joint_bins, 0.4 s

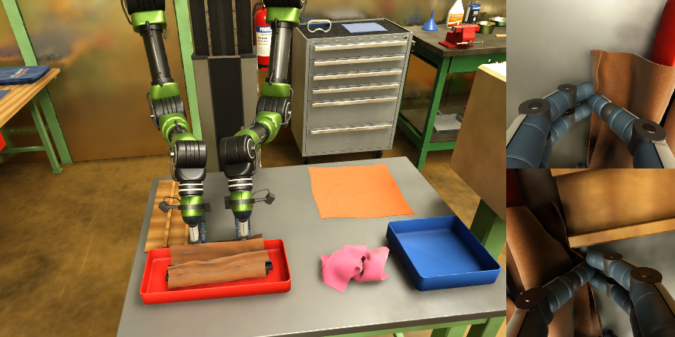R joints -21 21 80 -13 -66 -159, 623 -29 868, -4 0 -100, -100 -4 4, 0, tips 0 -5 146, 12 4 148, -12 5 148. L joints -16 16 87 -15 -69 -156, 608 91 869, -3 -1 -100, 99 12 -3, 0, tips 0 6 147, 12 -6 148, -12 -6 148. Torso joints 658. Base. Camera 1353 162 1560, -84 -4 -54, -3 100 -4

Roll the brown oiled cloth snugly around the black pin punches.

128 128 128 128 128 128 0 128 145 116 128 115 120 128 114 120 128 128 128 128 128 128 0 128 108 117 128 140 120 128 140 120 128 128 128 128
